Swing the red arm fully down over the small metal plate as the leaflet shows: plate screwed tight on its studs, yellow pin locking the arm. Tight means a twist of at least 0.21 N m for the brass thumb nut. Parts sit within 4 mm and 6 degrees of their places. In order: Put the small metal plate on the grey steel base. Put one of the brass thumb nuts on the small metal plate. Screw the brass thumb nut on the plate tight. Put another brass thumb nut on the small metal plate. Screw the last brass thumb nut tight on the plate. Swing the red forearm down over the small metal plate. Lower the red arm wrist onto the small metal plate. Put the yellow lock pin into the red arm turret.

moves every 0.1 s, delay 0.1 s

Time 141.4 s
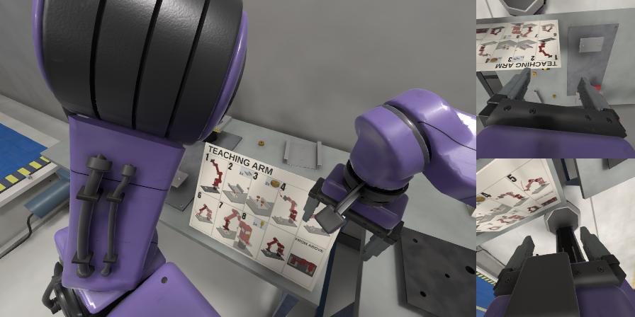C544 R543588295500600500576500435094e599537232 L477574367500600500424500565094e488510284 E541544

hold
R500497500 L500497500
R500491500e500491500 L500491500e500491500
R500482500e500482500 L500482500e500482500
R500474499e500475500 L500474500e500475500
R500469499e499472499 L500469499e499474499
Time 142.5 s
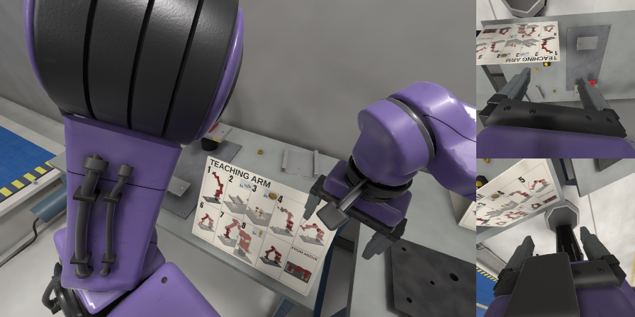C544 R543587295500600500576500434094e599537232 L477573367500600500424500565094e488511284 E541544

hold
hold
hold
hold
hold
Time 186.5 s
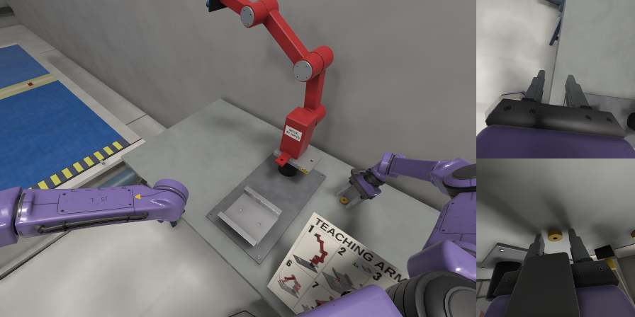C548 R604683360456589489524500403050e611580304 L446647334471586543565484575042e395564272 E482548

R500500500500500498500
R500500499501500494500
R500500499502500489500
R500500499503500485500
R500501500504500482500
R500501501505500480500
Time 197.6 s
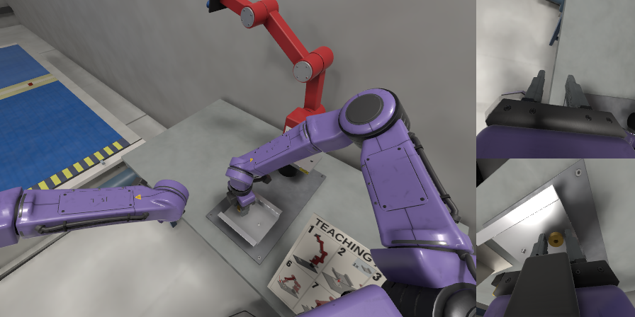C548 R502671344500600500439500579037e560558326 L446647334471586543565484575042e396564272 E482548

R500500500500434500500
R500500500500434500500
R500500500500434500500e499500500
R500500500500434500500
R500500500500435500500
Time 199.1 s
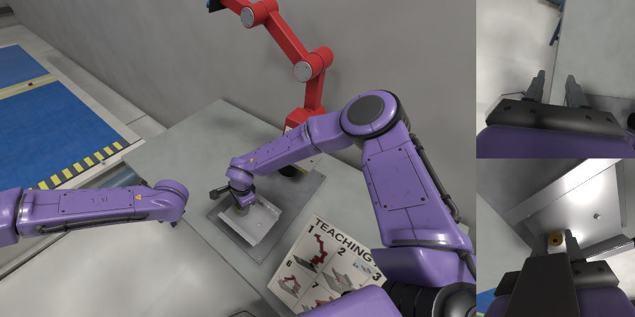C548 R502671344500600500560500420037e561559326 L446647334471586543565484575042e396564272 E482548

R500500500500435500500
R500500500500434500500e497499500
R500499500500434500500
R500499500500434500500
R500500500500438500500
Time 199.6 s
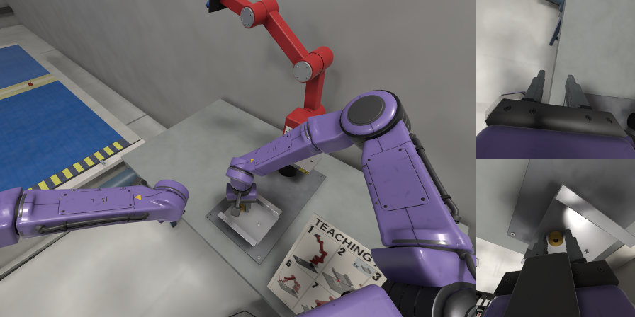C548 R502671344500600500599500511037e561558326 L446647334471586543565484575042e396564272 E482548

R500500500500457500500
hold
hold
R500500499500500500463
hold
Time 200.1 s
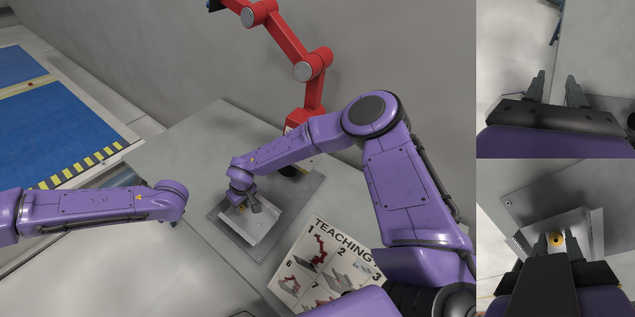C548 R502671344500600500577500564037e561559326 L446647334471586543565484575042e396564272 E482548

R500500499500500500500
hold
R500500499500504500500
R500500499500523500500
R500500499500545500500
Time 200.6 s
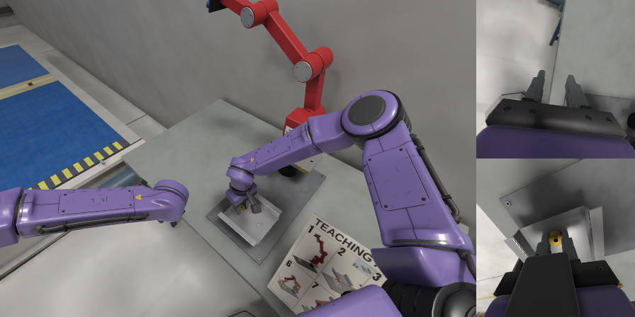C548 R502671344500600500579500561025e561559326 L446647334471586543565484575042e396564272 E482548

R500500499500560500500e498499500
R500500500500565500500
R500500500500566500500
R500500500500566500500
R500500500500566500500
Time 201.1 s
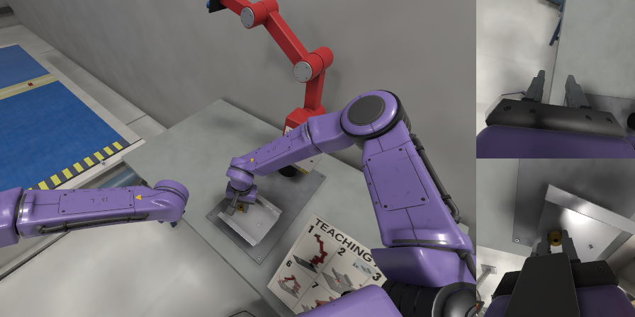C548 R502671344500600500596500472025e561559326 L446647334471586543565484575042e396564272 E482548

R500500499500565500500e498500500
R500500499500565500500
R500500499500566500500
R500500499499566500500e498499500
R500500499499566500500
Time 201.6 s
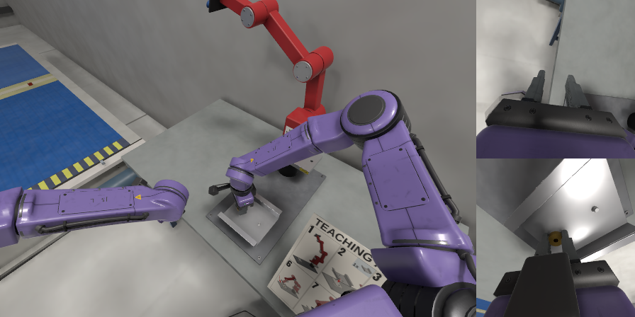C548 R502671344500600500525500403025e561559326 L446647334471586543565484575042e396564272 E482548

R500500499500566500500
R500500499500566500500
R500500499499566500500
R500500499499566500500
R500500499500566500500e498500500
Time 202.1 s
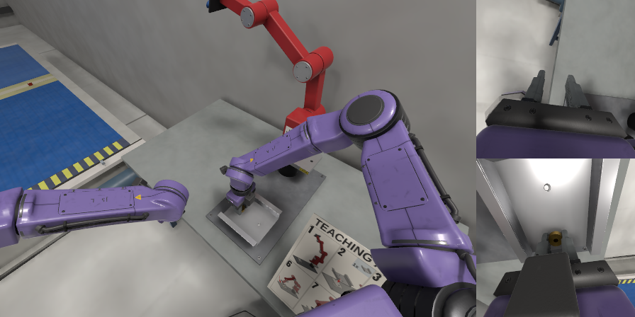C548 R502671344500600500429500430025e560558326 L446647334471586543565484575042e396564272 E482548

R500500499500566500500
R500500499500565500500
R500500499500565500500
R500500499500566500500e499499500
R500500499500566500500
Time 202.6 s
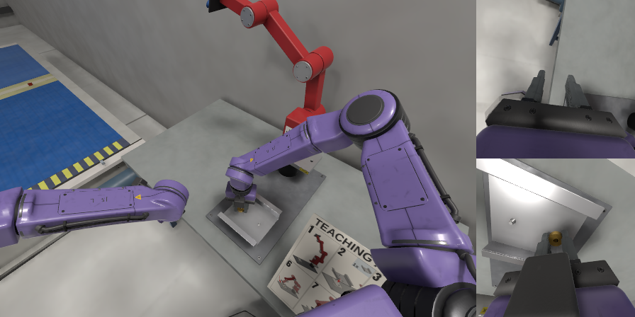C548 R502671344500600500403500525025e560558326 L446647334471586543565484575042e396564272 E482548

R500500499500566500500
R500500499500566500500
R499500499500566500500e499497499
R499500499500562500500
R499500499500542500500
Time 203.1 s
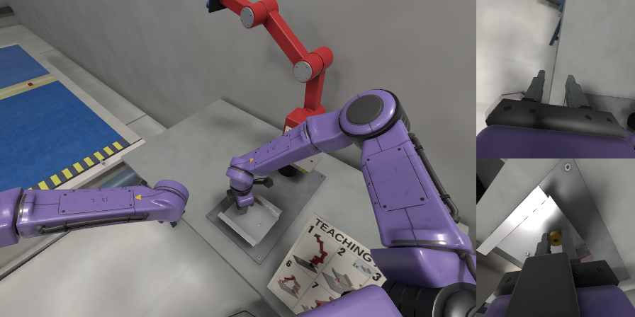C548 R502671344500600500473500596025e560558326 L446647334471586543565484575042e395564272 E482548

R499500499500521500500
hold
hold
hold
R499500499500499500512
hold
